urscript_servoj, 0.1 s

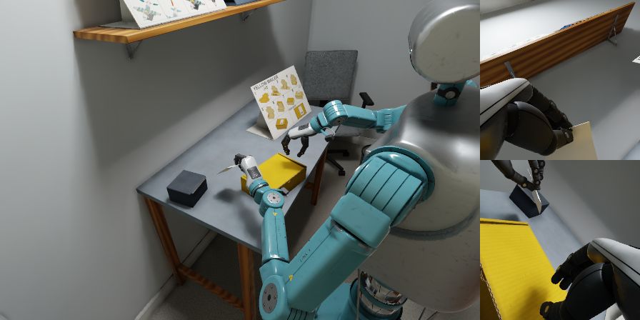R joints 48 34 -55 124 29 -79 40, 462 -76 142, 12 5 -99, 88 46 13, 29, tips 15 24 124, 21 67 125, 4 69 125. L joints 14 36 -40 113 -69 -31 98, 534 145 170, 86 -22 -45, -44 11 -89, 0, tips 15 -42 123, 21 -52 126, 4 -54 125. Torso joints 337. Base. Camera -21 625 734, 61 -53 -60, -68 -73 -5
servoj([0.8445, 0.5929, -0.9685, 2.1569, 0.4993, -1.3732, 0.7049]) # right
rq_move(178) # right
set_thumb([0.015, 0.024, 0.124]) # right
set_index([0.021, 0.067, 0.125]) # right
set_middle([0.004, 0.069, 0.125]) # right
servoj([0.2505, 0.6255, -0.6929, 1.9801, -1.2018, -0.5392, 1.7023]) # left
rq_move(255) # left
set_thumb([0.015, -0.042, 0.123]) # left
set_index([0.021, -0.052, 0.126]) # left
set_middle([0.004, -0.054, 0.125]) # left
set_torso([0.337])
set_base([0.000, 0.000, 0.0000])

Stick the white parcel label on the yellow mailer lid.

servoj([0.9143, 0.6506, -0.9734, 2.0389, 0.7615, -1.1921, 0.4014]) # right
rq_move(194) # right
set_thumb([0.015, 0.025, 0.124]) # right
set_index([0.021, 0.066, 0.125]) # right
set_middle([0.004, 0.068, 0.125]) # right
servoj([0.2646, 0.5606, -0.7770, 2.0083, -1.1914, -0.5323, 1.6222]) # left
set_thumb([0.016, -0.052, 0.119]) # left
set_index([0.020, -0.044, 0.122]) # left
set_middle([0.004, -0.051, 0.124]) # left
